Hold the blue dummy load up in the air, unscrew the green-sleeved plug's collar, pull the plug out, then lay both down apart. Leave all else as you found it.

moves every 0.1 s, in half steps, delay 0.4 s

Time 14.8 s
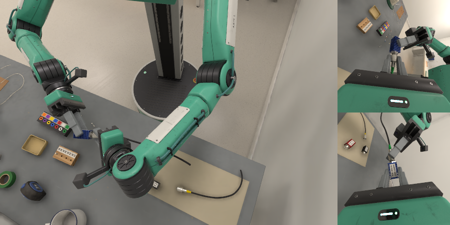C566 R431633293548523415496404472024e348643410 L441634294436547561508425566017e530630335

L501500502498500501500
R501498502507500501500 L501500502489500501500
R501498502518500499500 L501500502474500503500
R501500502536500496500 L503500501448500506500
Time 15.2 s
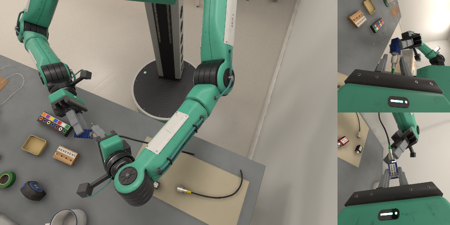C566 R431633293548514414497402482024e351647413 L441633294436539566506417555036e529628334

R502500503552500494500 L502500499429500508500
R501498502557500495500 L503500498420500508500
R499498503559500494500 L503500498418500509500
R499498503561500493500e510452440 L503498496418500509500
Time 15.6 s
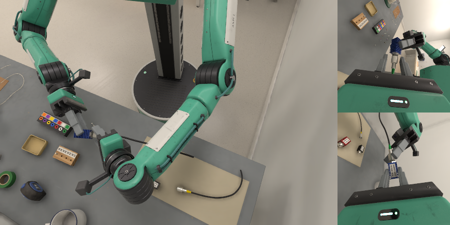C566 R431633293548519415497403476024e349645411 L441634294436544563507422562036e531628334

R500498504561502493500 L501500497418500509500
R502498503559502494500 L501498497419500511500
R501498502559500494500 L501498497418500509500e554526527
R499498503557500495500 L501496497418500509500
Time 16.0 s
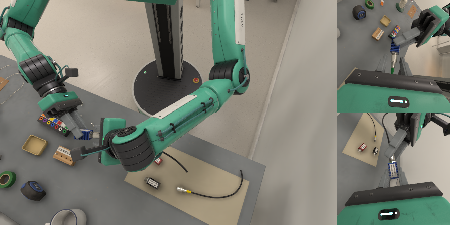C566 R431633293550549429492420440024e346633400 L441634294433567530510468594036e542632336

R499496503557500495500 L501496497418500509500
R499496503558502493500 L502496499418500509500
R499496503560502492500 L502494499418500509500
R499498503559502494500 L500494500418500509500e524550555
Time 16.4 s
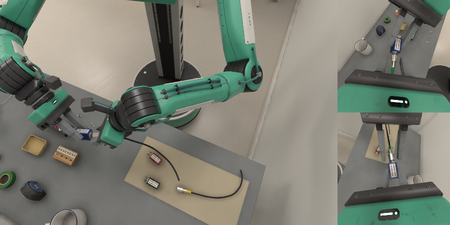C566 R432634293553573457489455411024e350624388 L441634293428568487510530595036e554637341

R501496502554500495500 L500496500421500510500
R501496502542500497500 L501498502440500508500
R499498503526500497500 L501498502464500504500
R499496503 L498498501480500502500
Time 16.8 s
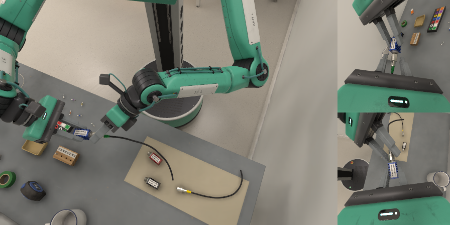C566 R432634294557582492488498401024e358617377 L441634292424543452507579560036e563646350

R499498503503500501500
hold
hold
hold
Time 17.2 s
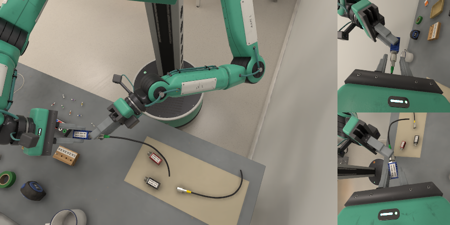C566 R432633294560578518489530405024e367612369 L441633292422515439503598520036e565655361

L501498502
hold
R502496503
hold
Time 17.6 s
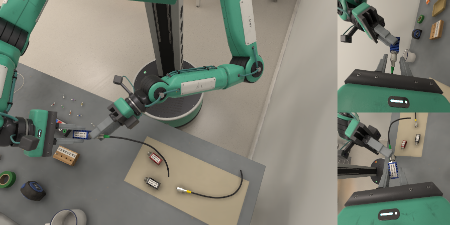C566 R432633294559578519489531406024e367612369 L441633292422513439502598517036e564656362

hold
hold
hold
L498496505501498502500
